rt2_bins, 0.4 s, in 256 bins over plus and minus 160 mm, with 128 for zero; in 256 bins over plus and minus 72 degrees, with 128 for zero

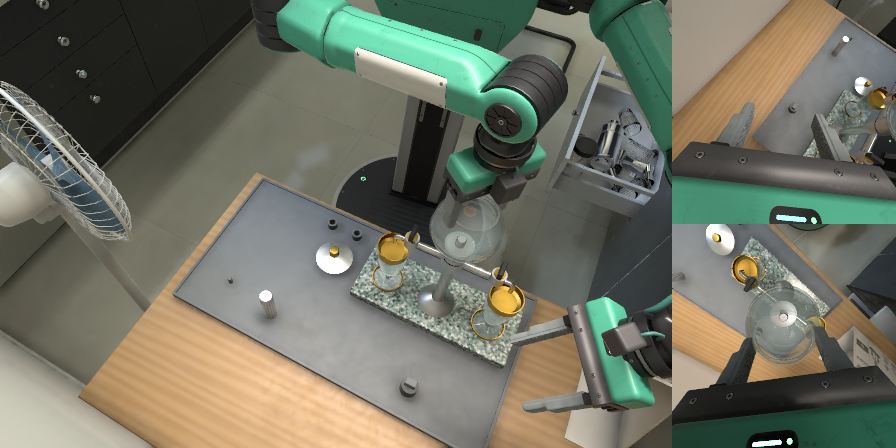R 601 160 355, -1 0 -100, -68 73 1, 72. L 791 277 323, 24 -63 -74, -93 -36 1, 70. Base. Camera 1035 119 925, -50 -20 -84, -36 93 0

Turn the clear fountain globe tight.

0 128 127 127 127 128 49 112 128 128 128 128 128 128 92 128 128 128
